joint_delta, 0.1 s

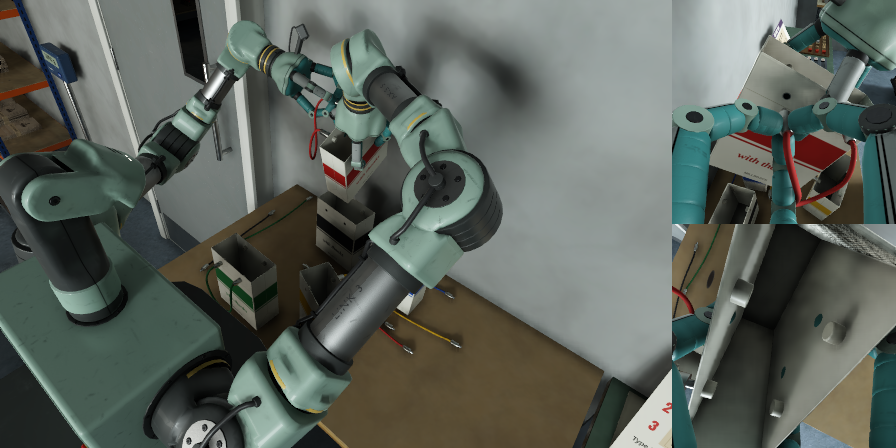R joints 131 16 -103 83 -94 86 -47, 562 2 1341, 42 21 -88, 2 -97 -22, 64, tips 0 -50 146, 29 18 144, -27 23 145. L joints 81 29 -29 79 -97 94 -114, 577 82 1399, 14 -96 -25, -80 -25 54, 7, tips 0 12 132, 9 -5 132, -10 -6 132. Torso joints 454. Base. Camera -44 -408 1801, 59 44 -68, 64 -76 6

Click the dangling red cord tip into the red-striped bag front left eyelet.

R500500500501500500500484t500512499i499492499m499497500 L512482489452523529450493t500488492i485509487m517510486 B500500500
